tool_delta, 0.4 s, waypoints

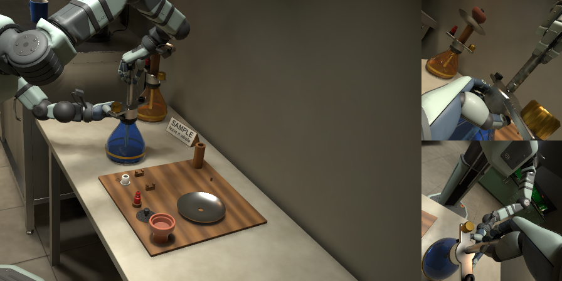R -168 558 1390, 0 100 1, -99 0 -15, 7, tips 13 28 105, 20 44 105, 4 51 105, -8 36 47. L -170 678 1396, 92 0 -40, -40 1 -92, 50, tips 13 -6 104, 18 -69 106, 4 -69 105, -10 -67 102. Base. Camera 834, 7 46 88, 99 -15 0

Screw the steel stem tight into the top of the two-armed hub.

R499502502501500545493t502522491i497491496m500487494r500500500 L494500500500499499485t500463491i498519497m500512497r501505499 B500500500
